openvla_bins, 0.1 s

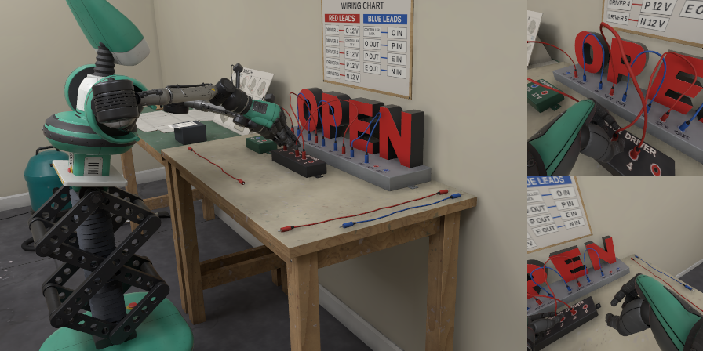R 38 -148 1657, 27 46 85, 94 5 -33, 6, tips 15 32 125, 16 61 125, 6 43 74, -10 40 66, -22 40 59. L 112 -104 1905, 72 70 1, -29 31 -91, 8, tips 15 -30 124, 15 -64 125, 7 -43 74, -10 -41 66, -22 -40 59. Base. Camera 578, -6 -95 -31

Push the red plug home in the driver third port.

128 128 128 128 128 128 15 128 128 128 128 128 128 128 128 128 128 128 128 128 128 128 128 130 130 128 128 128 22 128 128 128 128 128 128 128 128 128 128 128 128 128 128 128 128 128 128
